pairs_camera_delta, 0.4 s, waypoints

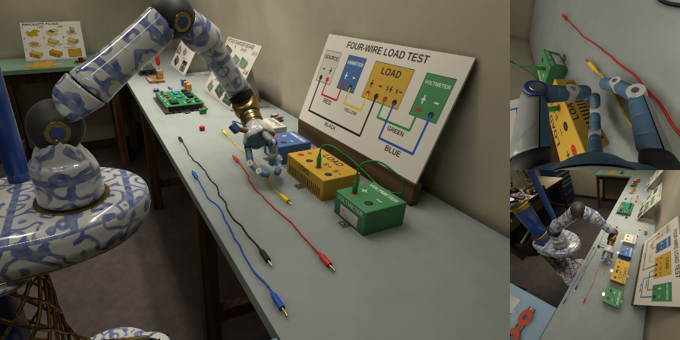R 45 -1 990, 33 85 -41, -25 50 83, 16, tips 0 -14 128, 14 8 146, -15 9 146. Base. Camera 474, 0 -91 -43

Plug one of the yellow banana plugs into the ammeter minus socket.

position x=+20 y=+40 z=-29 rotation rx=+0.4 ry=-0.7 rz=-0.3 grip=-1 thumb thumb_x=+0 thumb_y=+0 thumb_z=+1 index index_x=+1 index_y=+0 index_z=+0 middle middle_x=+0 middle_y=+0 middle_z=+0 | base forward=+0 left=+0 turn_left=+0.0
